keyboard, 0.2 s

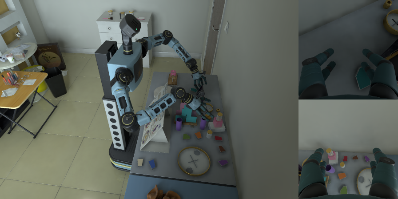R 313 841 847, 82 57 -6, -7 0 -100, 112, tips 19 -66 131, 19 66 131, -19 66 131, -19 -66 131. L 419 1095 1398, 45 83 -34, -61 0 -79, 66, tips 19 41 131, 19 -42 132, -19 -41 132, -19 42 132. Base. Camera 1926, -2 66 75, 100 3 0

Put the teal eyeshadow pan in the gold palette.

L> a15 r9 s1 q5 x6 thumb 0 -1 0 index 0 1 0 middle 0 1 0 ring 0 -1 0
